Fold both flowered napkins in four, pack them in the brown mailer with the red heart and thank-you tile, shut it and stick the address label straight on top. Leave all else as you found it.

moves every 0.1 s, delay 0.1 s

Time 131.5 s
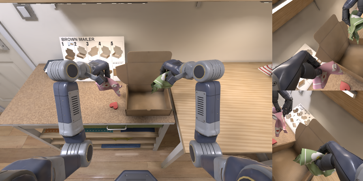C551 R536608356490597522461475589000t517543622i521558625m504557624r487553621l473555609e562624275 L466608358510597522457524413000t515462626i522448626m503448627r488455621l473451609e446625277 E500551

hold
hold
hold
hold
hold
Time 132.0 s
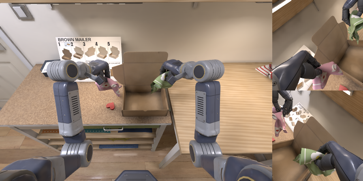C550 R537608356490597523461475589000t517543622i521558625m504557624r487553621l473555609e563624275 L466608358510597522457524413000t515462626i522448626m503448627r488455621l473451609e447625278 E500551

hold
hold
hold
hold
hold
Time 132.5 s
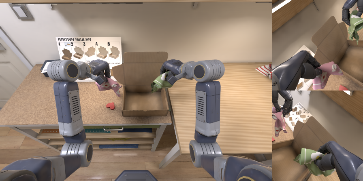C550 R537608357490597522461475589000t517543622i521558625m504557624r487553621l473555609e562624275 L467608358510597522457524413000t515462626i522448626m503448627r488455621l473451609e447625278 E500551

R483506499499489498500
R467512499498479497500
R461515499498476496500
R461515499498475496500
R461514498497475496500
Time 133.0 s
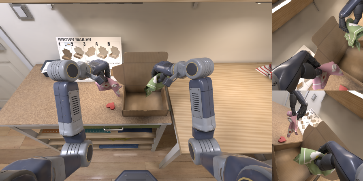C550 R525613357489598517439480577000t517543622i521558625m504557624r487553621l473555609e562623278 L467608358510597522457524413000t515462626i522448626m503448627r488455621l473451609e447625278 E500551

R461515498497476496500
R463517499498476496500
R465520500498475496500
R468525501498475497500
R472529502498476497500
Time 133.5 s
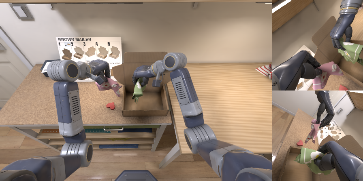C550 R506621357491599508411488545000t517543622i521558625m504557624r487553621l473555609e559617287 L467608358510597522457524413000t515462626i522448626m503448627r488455621l473451609e447625278 E500551

R478533503498476496500t500510496
R485534503498478497500
R503532502499486504500
R521528500500495512500
R530527499500500515500
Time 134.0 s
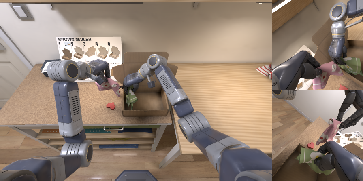C551 R496640358493600500400493501000t517544622i521558625m504556624r487553621l473555609e555611294 L467608358510597522457524413000t515462626i522448626m503448627r488455621l473451609e447625277 E500551

R530527499500501515500
R528528499500501515500
R527528499500500515500
R527529500500499514500
R525527500500500513500m501497499
